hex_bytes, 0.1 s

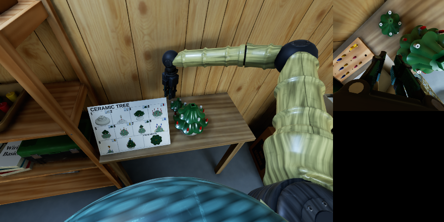R 21 626 673, 0 100 -1, 71 0 -71, 24. Base. Head -19 49. Camera 847, 0 76 65, 100 0 0

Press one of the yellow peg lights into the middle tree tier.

7CD7328587FE80572DCAB800800800800800
